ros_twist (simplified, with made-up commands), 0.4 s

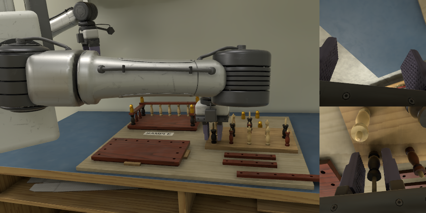R 529 -110 50, 0 0 -100, 71 -71 0, 28. L 321 404 293, 0 0 -100, 0 -100 0, 94. Base. Camera 24 -777 379, 43 86 -26, 88 -46 -8

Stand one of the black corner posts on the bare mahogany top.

right_twist: {linear: {x: 0.000, y: 0.000, z: 0.000}, angular: {x: 0.00, y: 0.00, z: 0.00}}
right_gripper: {position: 0.000}
left_twist: {linear: {x: 0.000, y: 0.000, z: 0.000}, angular: {x: 0.00, y: 0.00, z: 0.00}}
left_gripper: {position: 0.094}
cmd_vel: {linear: {x: 0.000, y: 0.000}, angular: {z: 0.000}}
